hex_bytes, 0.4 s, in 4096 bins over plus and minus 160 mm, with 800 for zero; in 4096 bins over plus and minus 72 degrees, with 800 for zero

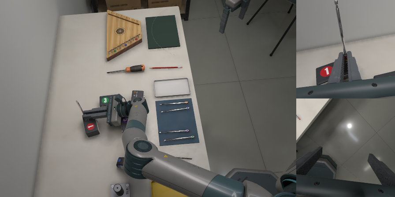R 363 914 945, 0 100 0, 77 0 64, 128. L -327 1058 542, -97 26 2, 2 0 100, 10. Camera 1126, -4 86 51, 100 4 0

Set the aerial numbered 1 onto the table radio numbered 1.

7FC7FB7FC8008008000007F47FD8077E7801805FFE
